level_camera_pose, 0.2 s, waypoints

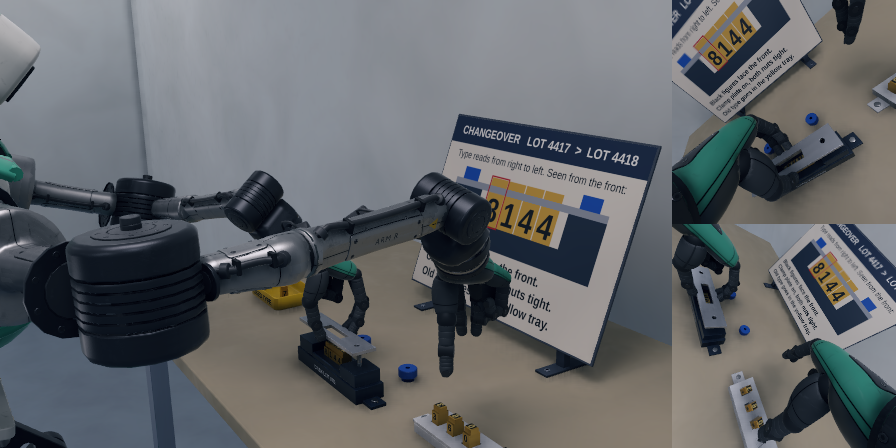R 130 391 864, 1 100 1, 36 -1 93, 96, tips 15 -12 123, 23 102 125, 6 106 126, -10 40 66, -22 40 59. L -16 436 1031, 0 100 0, -87 0 -49, 30, tips 15 -23 124, 24 -68 125, 7 -69 125, -10 -43 56, -22 -41 51. Base. Camera 511, -1 27 96, 100 4 0
R533598466501600501536499593096t500500500i500500500m500500500r500500500l500500500 L496609508500600500413500451030t500500500i500500500m500500500r500500500l500500500 B500500500

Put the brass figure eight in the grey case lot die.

R533598466501600501537499593073t500518502i500489500m500488500l500500499 L496610508500600500412500452016t503476493i497515495m499509497r501501500l501501501
